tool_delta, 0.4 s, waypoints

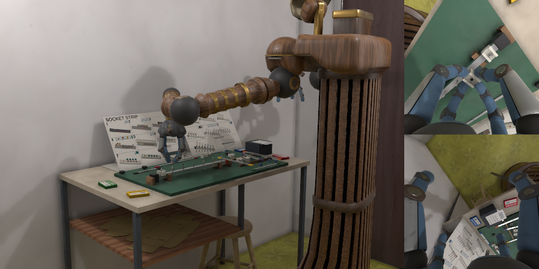R 516 255 2757, 0 100 0, -54 0 -84, 195, tips 0 -110 179, 109 0 179, 0 109 179, -109 0 179. L -136 459 1986, 0 100 0, -73 0 -68, 23, tips 0 22 178, 23 0 178, 0 -21 178, -23 0 178. Base. Camera 573, 0 17 98, 100 0 0

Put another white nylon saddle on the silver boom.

R500500500500500500500 L500500504500500501485t500490495i483501491m500512493r516501492 B500500500
